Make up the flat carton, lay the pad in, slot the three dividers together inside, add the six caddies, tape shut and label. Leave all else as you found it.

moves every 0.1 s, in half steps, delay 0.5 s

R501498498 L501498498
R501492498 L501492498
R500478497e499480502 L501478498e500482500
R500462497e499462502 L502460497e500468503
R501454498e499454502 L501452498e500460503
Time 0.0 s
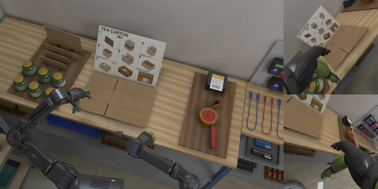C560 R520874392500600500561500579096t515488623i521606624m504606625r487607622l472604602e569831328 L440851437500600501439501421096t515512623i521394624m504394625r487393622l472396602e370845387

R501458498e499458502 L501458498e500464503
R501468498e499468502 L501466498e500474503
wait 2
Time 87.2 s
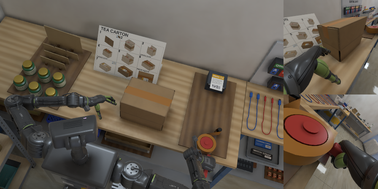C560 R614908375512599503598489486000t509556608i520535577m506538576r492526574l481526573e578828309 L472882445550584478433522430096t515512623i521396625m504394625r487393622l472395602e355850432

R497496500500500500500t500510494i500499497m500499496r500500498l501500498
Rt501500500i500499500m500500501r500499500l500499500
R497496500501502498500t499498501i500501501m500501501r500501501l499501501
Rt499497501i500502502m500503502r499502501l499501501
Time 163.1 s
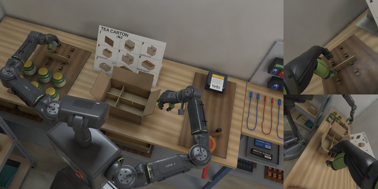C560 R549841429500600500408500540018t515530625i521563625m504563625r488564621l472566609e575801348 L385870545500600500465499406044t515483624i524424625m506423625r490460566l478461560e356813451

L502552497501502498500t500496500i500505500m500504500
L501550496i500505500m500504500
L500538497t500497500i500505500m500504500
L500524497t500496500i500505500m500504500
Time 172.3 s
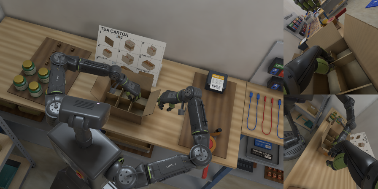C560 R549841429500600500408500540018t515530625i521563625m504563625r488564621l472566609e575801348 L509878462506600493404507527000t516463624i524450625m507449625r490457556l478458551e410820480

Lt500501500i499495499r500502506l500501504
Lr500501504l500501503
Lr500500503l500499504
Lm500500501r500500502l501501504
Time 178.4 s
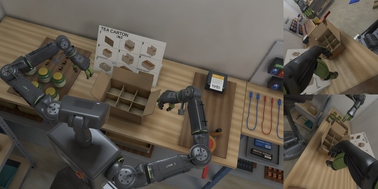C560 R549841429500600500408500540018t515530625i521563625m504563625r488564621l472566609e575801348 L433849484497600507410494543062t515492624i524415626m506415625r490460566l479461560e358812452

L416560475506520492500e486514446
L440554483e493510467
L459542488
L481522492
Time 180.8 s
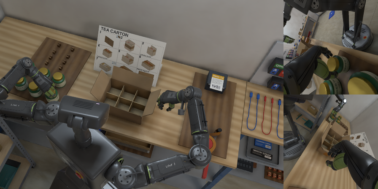C560 R549841429500600500408500540018t515530625i521563625m504563625r488564621l472566609e575801348 L387879472522596520434499575060t515491624i524416626m506416625r490460566l479461560e341821415

L501496498i499506499r500500497
L501492498t502482497i499509499m499511498r500500497l501500497
L506472499500502500500
L518450504r500500497
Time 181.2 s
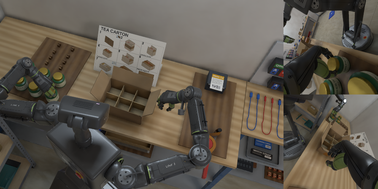C560 R549841429500600500408500540018t515530625i521563625m504563625r488564621l472566609e575801348 L387879472522596520434499575049t515486625i524422626m507420625r490460565l479461559e341821415

L552436515500506500500t500482497i499508499r500500497l500500498
L585428528500510500500
L602426535500512500500
L604428536500512500500r499499498l500499498e536490594
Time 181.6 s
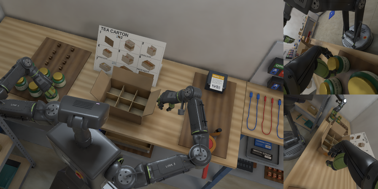C560 R549841429500600500408500540018t515530625i521563625m504563625r488564621l472566609e575801348 L387878473522596520434499575047t516484624i524422625m506421625r490460562l479461556e341821415

L602428535503514500500
L601428533503512500500
L602428532500512500500
L602428532500512500500m501510498r500498499l500499499
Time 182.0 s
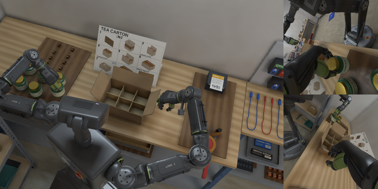C560 R549841428500600500408500540018t515530625i521563625m504563625r488564621l472566609e575801348 L397867476523596519438499578047t516484625i524423625m506421625r491460559l479461554e342819423

L602428532501512498500
L603432527501512498500
L609448510501514498500
L617466487501516498500
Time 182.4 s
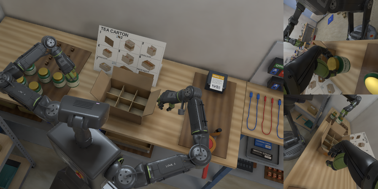C560 R549841429500600500408500540018t515530625i521563625m504563625r488564621l472566609e575801348 L422850485524596516447499585047t516484625i524423625m506421625r490460557l479460552e351815444

L619484469503516500500e581474546
L617498457502516501500e580474537
L617508452500514500500e585482534
L617516452501512498500e591490530
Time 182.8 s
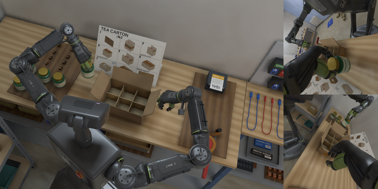C560 R549841429500600500408500540018t515530625i521563625m504563625r488564621l472566609e575801348 L445836492526596513455500589047t516484625i524423625m507421626r490458556l478459551e368809462

L615522453501510498500e594494526
L614530455501506498500e592496519
L614536455501504498500
L611536455501504498500
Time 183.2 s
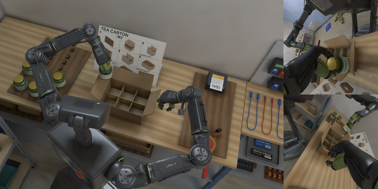C560 R549842429500600500408500540018t515530625i521563625m504563625r488564621l472566609e575801348 L471834486527596511466499594047t516484625i524423625m507421626r490458556l478459551e386803473

L611536455500506497500e608510501
L603536459500506497500e603514495
L569542473e566518493
L530544488
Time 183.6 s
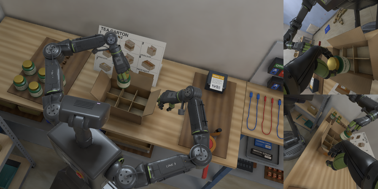C560 R549841429500600500408500540018t515530625i521563625m504563625r488564621l472566609e575801348 L496840476527596509472499596047t516484625i524423625m507421626r490458556l478459551e406801479

L504528498
hold
L494496501
hold
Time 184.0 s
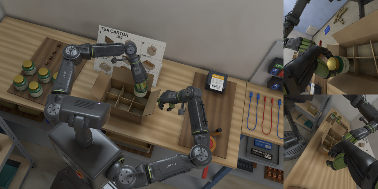C560 R549841429500600500408500540018t515530625i521563625m504563625r488564621l472566609e575801348 L519849468528596507477500597047t516484625i524423625m507421626r490458556l478459551e428803479

hold
hold
hold
L496496499
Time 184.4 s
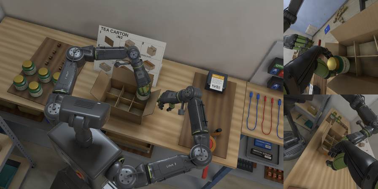C560 R549841429500600500408500540018t515530625i521563625m504563625r488564621l472566609e575801348 L521854467529596507476500597047t516484625i524423625m507421626r490458556l478459551e432806479

hold
hold
hold
L498504499
L497512500
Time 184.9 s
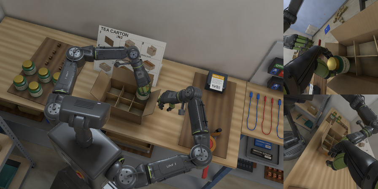C560 R549841429500600500408500540018t515530625i521563625m504563625r488564621l472566609e575801348 L521854467529596507476500597047t516484625i524423625m507421626r490458556l478459551e432806479

L494522501
L494532501
L497540498
L498544499t499482496r500499500l500499500e504520501
